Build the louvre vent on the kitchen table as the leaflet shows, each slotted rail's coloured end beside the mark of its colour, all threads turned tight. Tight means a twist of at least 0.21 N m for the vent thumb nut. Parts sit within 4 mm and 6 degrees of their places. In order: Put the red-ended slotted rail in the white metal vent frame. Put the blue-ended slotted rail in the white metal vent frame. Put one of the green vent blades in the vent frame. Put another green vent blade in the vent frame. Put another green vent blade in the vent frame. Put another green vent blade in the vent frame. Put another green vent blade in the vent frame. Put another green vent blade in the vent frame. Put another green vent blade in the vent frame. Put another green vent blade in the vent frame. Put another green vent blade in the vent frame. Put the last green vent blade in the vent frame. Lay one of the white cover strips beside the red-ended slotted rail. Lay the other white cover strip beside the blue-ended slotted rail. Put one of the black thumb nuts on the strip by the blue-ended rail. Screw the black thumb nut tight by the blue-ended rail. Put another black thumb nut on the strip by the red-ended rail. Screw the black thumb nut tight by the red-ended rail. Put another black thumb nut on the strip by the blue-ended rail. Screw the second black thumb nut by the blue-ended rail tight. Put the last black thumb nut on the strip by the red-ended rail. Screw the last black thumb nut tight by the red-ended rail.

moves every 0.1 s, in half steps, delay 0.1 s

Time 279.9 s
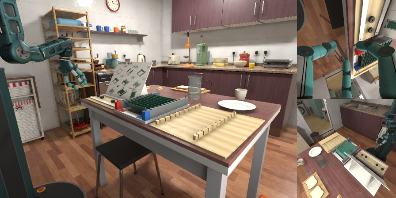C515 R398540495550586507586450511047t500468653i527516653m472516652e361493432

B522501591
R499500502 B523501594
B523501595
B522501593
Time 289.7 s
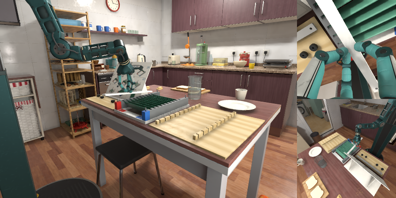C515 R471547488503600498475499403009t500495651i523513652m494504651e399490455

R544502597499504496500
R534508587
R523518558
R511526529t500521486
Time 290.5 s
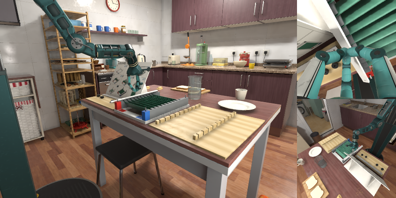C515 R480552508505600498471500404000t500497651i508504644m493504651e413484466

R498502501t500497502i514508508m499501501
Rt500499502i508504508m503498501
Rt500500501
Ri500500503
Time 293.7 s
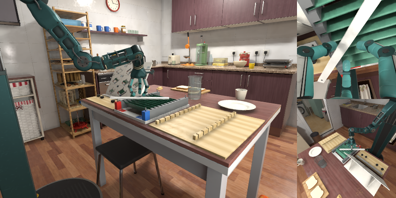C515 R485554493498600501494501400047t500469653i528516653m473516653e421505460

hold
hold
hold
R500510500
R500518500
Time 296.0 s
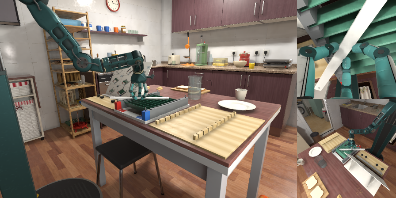C515 R485561493498600501494501400029t500474652i518510650m482510650e420506460

Rt500514495i492495497m507495497
Rt500515494i492494496m508494496
Ri490494495m511494495
Rt500516494i489494494m511493494
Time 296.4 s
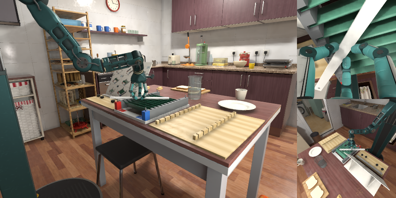C515 R485561493498600501494501400026t500474652i517510650m483510650e420506460

hold
Rt500518493i489493494m512493494
Ri488493493m513493493
Rt500520492i487492493m513492493
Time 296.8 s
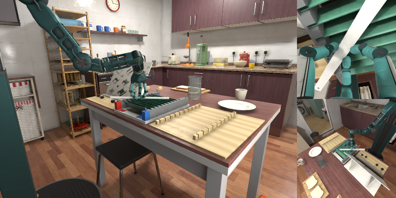C515 R485561493498600501494501400024t500473653i515508649m485508649e420506460

Rt500521491i486492492m514492492
R500500500
R500490500t500523490i486492492m515492491
R498476501i485492491
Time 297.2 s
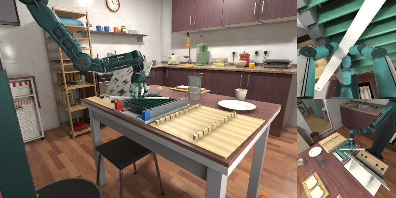C515 R485560492498600501494501400021t500473653i513507648m487507648e420506460

R502460506500492497500t500521491i489494494m512493493
R501454512502480499500t500520491i490494494m510494494
R504466522503460500500t500521491i489494494m511494494
R504486532503444500500t500524489i487492491m514492491
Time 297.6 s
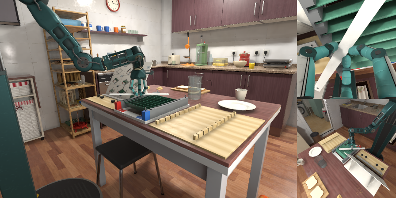C515 R485554493499600501500501400020t500472653i512507648m488507648e422505460

R506500538504434499500t500526488i484491490m516491490
R506502538506432501500t500527487i483490489m517490489
R504500536506436501500
R503500535504442502500
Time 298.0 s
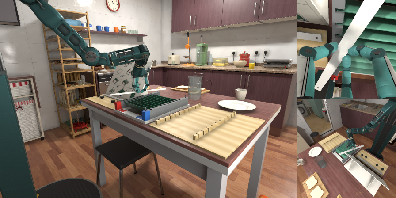C515 R486553500498600503542504409018t500472653i510506647m490506647e431498465

R503506525503456500500
R502512513500474500500
R499512506500490500500
hold
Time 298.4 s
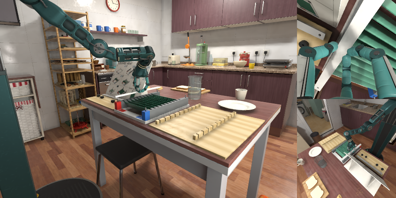C515 R486554506496600504568505427016t500472653i509505646m491505647e438489470

hold
hold
R502500499501500502500
hold
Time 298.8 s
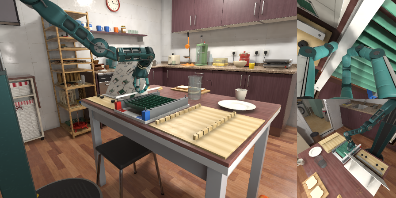C515 R486555506496600504569505428016t500472653i509505646m491505647e438489470

R502502499502500503500
hold
R500502497504500502500
R500502497504500502500
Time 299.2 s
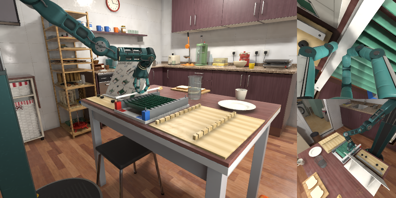C515 R486555506495600505569507428016t500472653i509505646m491505647e440488470

R502502499502500503500
R502502499502500503500
R502504499
R502508499
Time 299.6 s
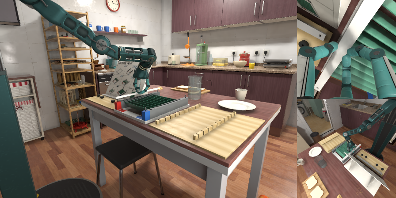C515 R487556506493599507569510428016t500472653i509505646m491505647e441486470

R500508500
R500510500
R500510500
R500510500
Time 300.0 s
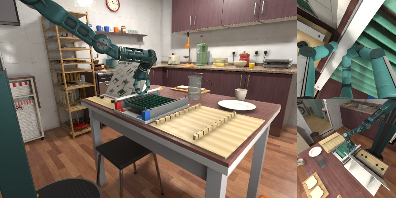C515 R487558506492599507569511428016t500472653i509505646m491505647e442485470

R500510500
R500510500
R500506500
hold
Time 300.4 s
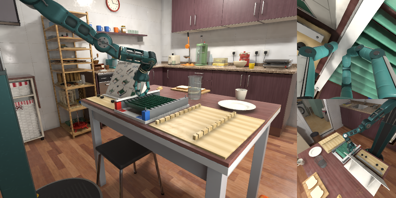C515 R487560506492599508569511428016t500472653i509505646m491505647e444483470

hold
R500504500
R500506500t500529486
Rt500522490i493496495m507496495
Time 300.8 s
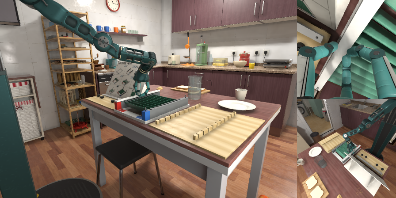C515 R487561506492599508569511428016t500472653i509505646m491505647e444482470

Rt500508497i507504503m493504503
Rt500498499i518510506m483510506
Rt500497499i519511506m481511506
Rt500497499i519511505m481511505
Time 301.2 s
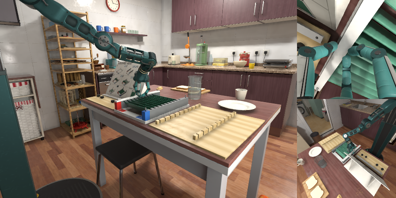C515 R487561506492599508569511428024t500471653i514508648m487508648e444482471

Ri508505502m488507503
Ri508505502m489506502
Rm490506502
Ri508505502m489506502
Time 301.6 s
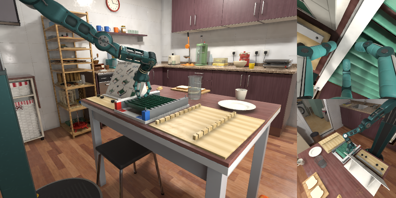C515 R487560506493599508569511428042t500468652i524514651m476514651e444482471

Rm489506503
Ri509505503m489507504
Ri510506503m489506504
R499504498
R499494498m489506503
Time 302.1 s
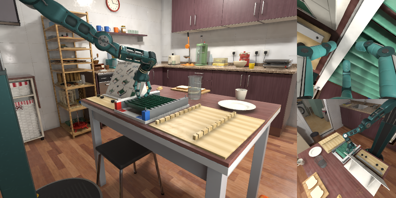C515 R487560506493599508569510428045t500468652i526515652m473515652e444482471

R496482501i508505502m490506503
R482470513500504500500i501501500m498501500
R464464532499510498500i495497499m506496499
R437478549499518498500i493496498m508495498
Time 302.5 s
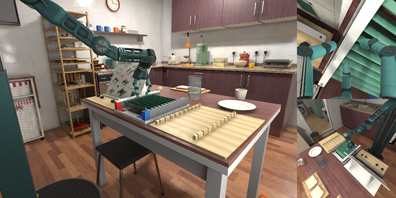C515 R486557507493599507568510427059t500468652i534520654m464521655e440487470

R422496563498524497500i495497499
R415508570498526497500
R416510572498526497500
R417510569498526497500
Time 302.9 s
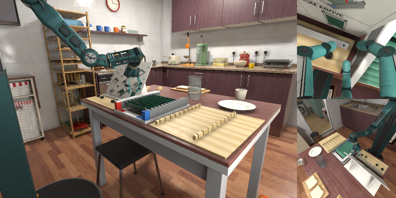C515 R470555520497600506555507417048t500468652i528516653m471516653e424501472

R417510569498526497500
R417508569498526497500
R419508569498524497500
R421508565499524498500
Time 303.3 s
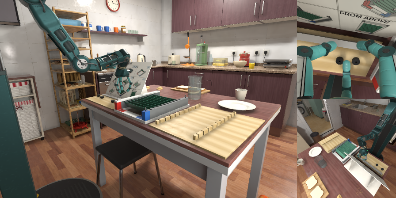C515 R453557534500600504538504408048t500468652i528516653m472516653e410508474

R431508558499522498500
R448506544499516498500
R466504528499510498500
R483502515
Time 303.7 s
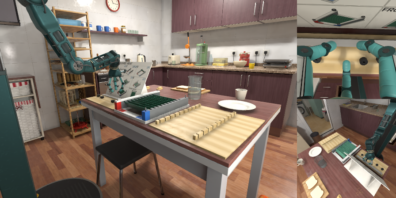C515 R440558544502600502526502403048t500468652i528516653m472516653e401511477

hold
hold
hold
R500504497
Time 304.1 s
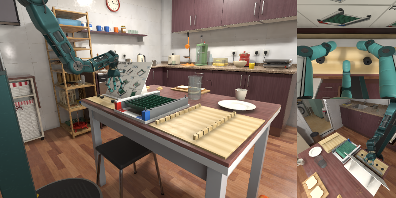C515 R439558546502600502525502403048t500468652i528516653m472516653e400511477

R499518498e499518498
R500534500e500534500
R500540500e500544500
R501532502e500536500
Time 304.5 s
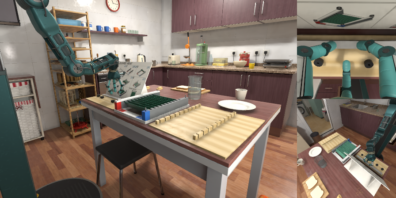C515 R439563545502600502525502403048t500468652i528516653m472516653e400514477

R500518500e500522500
R500506500
hold
hold
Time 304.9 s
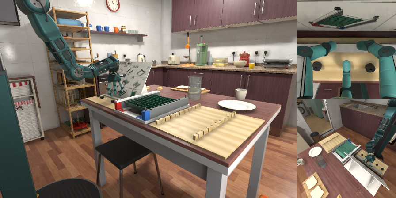C515 R439566545502600502525502403048t500468652i528516653m472516653e400519477

hold
R500508500
R500518500
R500526500
R501528502
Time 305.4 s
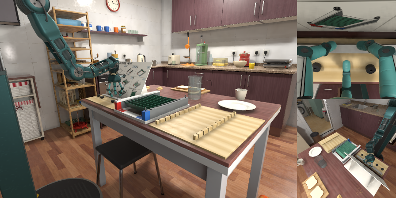C515 R439568545502600502525502403048t500468652i528516653m472516653e400519477

R501524502502502499500
R500516500
hold
R500506500
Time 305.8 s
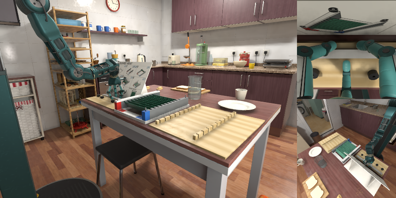C515 R439572546502600503524502403048t500468652i528516653m472516652e399519477

Rt500502500i497498500m502499500
Rt500508501i493496500m506496501
Rt500511501i489494500m509495501
Rt500511500i494496500m509495501
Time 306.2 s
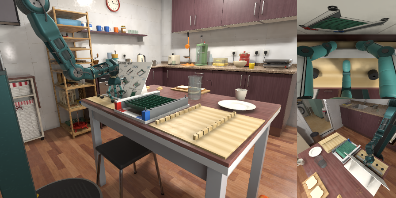C515 R439572546502600503524502403044t500470652i526515653m473516652e399519477

Ri495497500m504497500
Rt500503498i496498498m504498498
Rt500508496i489494495m511493495
Rt500513494i483490491m518490491
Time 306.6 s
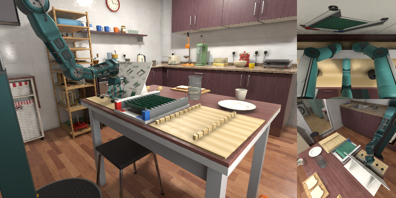C515 R439572546502600503524502403030t500479653i520511653m477513653e399519477

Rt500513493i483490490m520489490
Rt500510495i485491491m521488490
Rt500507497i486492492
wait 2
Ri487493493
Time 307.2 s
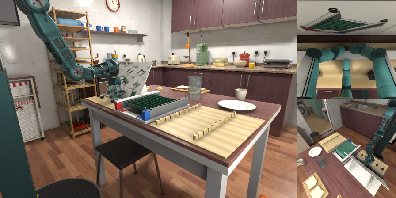C515 R439572546503600503524503403019t500488649i513508650m477513652e399519477

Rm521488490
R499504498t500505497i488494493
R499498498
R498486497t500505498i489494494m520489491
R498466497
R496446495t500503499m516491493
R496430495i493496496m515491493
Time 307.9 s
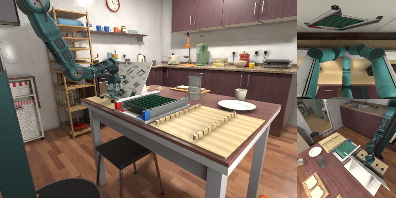C515 R439568545503600503524502403014t500490648i511506649m479512652e399519476

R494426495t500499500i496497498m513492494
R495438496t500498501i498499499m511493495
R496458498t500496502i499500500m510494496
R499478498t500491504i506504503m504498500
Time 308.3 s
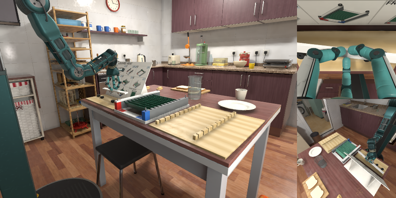C515 R437555544503600503524503403015t500489649i512507650m480511652e400519477

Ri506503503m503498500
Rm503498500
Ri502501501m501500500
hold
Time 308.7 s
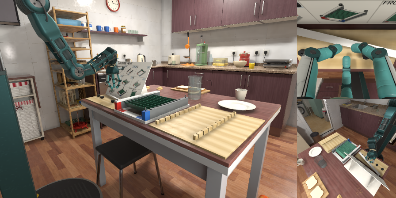C515 R437553544503600503524502403022t500481652i518510653m484509652e400519478

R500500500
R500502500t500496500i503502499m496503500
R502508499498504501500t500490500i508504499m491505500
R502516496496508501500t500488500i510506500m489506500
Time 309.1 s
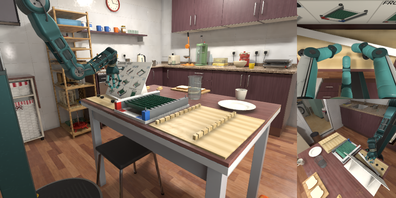C515 R437553544503600503524502403025t500479652i519511652m482510652e400519478

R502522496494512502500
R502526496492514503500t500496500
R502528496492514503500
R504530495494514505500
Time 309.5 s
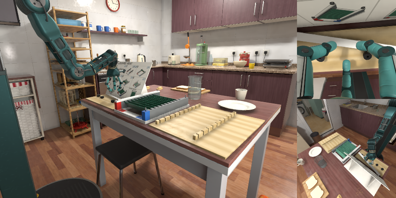C515 R438558543501600498515498401046t500468652i527516652m473516652e400519478

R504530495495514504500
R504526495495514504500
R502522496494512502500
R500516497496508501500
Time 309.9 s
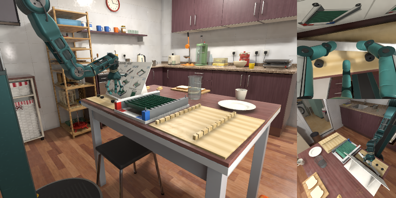C515 R438563542497600494506494400047t500468652i528516652m473516652e400519478

R502508499498504501500
hold
R500500500
hold
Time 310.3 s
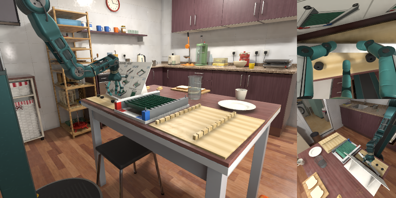C515 R439565542497600493503493400047t500468652i528516652m473516652e400518478

hold
R500508500
R500520500
R500528500499500498500
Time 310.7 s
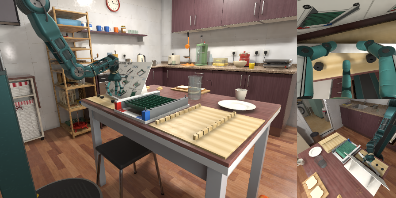C515 R438566542497600493503493400047t500468652i528516652m473516652e400519478

R500528500
R500524500
R500516500
R500508500
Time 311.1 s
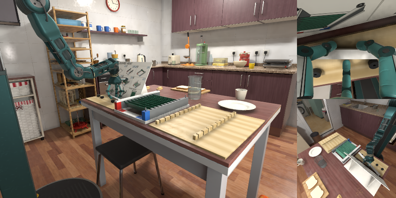C515 R439571542497600492503492400047t500468652i528516652m473516652e399519478

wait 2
Rt500502500i498499500m502499500
Rt500508500i493496500m507496500
Rt500511500i490494500m510494500
Rt500503500i498499500m502499500
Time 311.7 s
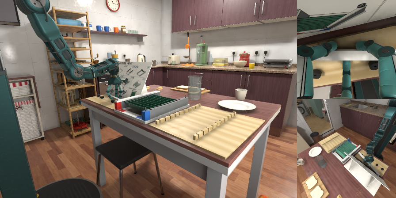C515 R439572542497600493503493400042t500471652i526515653m474515652e399519477

Rt500505498i492496497m507496497
R502502499500500500500t500510495i485491492m516491492
Rt500517492i478487487m523487487
R500500500i481489489
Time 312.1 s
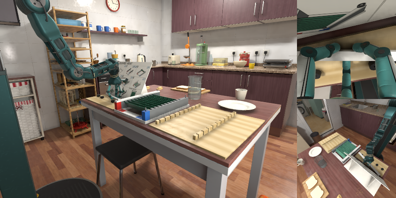C515 R439572542497600493503493400030t500477651i519511651m478513652e399519477

Rt500508496i488493493m520489490
Rt500503499i493496497m517490492
Rt500502499
hold
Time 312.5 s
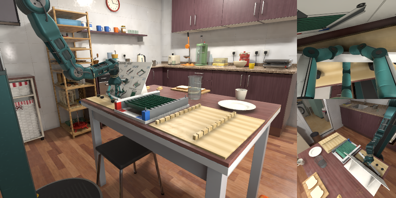C515 R439572542497600493503493400022t500484648i513508648m477513652e399519477

hold
R500488500i494496497m516490493
R499474498t500502499i494497497m516491493
R496452495503496500500i495497497
